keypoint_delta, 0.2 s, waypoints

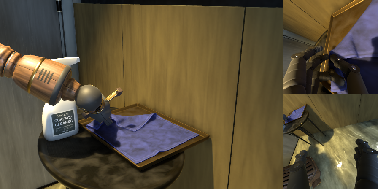R -136 322 40, 44 62 66, 63 31 -71, 126, tips 0 -75 145, 23 74 147, 0 74 147, -23 74 147. L -137 398 975, 7 55 83, 53 68 -50, 1, tips 0 7 143, 23 -30 147, 0 -11 145, -23 22 97. Camera 1063, 0 32 95, 100 1 0

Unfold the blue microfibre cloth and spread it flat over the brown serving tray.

R500500500 L506497506481504499486510494t500489494i500500500m500512495r500500500
